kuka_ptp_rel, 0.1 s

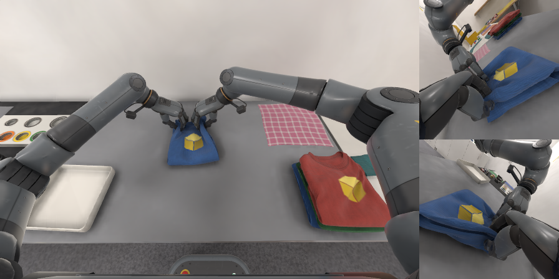R joints 78 42 -78 82 121 -51 -54, 597 22 811, 1 9 -100, -8 99 9, 3, tips 19 44 119, 25 64 125, 6 64 125, -14 59 121. L joints 43 49 -35 94 95 -71 -50, 593 128 812, 4 -10 -99, -7 99 -10, 0, tips 18 -44 120, 25 -61 125, 6 -60 124, -13 -56 121. Torso joints 540. Base. Head 0 50. Camera 128 0 1291, 64 0 -77, 0 -100 0

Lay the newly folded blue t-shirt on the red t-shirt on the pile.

R: PTP_REL {A1 0.67, A2 1.23, A3 -0.16, A4 2.15, A5 -0.99, A6 0.93, A7 1.20}
R: GRIP(0.0)
L: PTP_REL {A1 -0.14, A2 0.80, A3 0.57, A4 1.54, A5 -0.22, A6 0.06, A7 0.67}
L: GRIP(0.0)
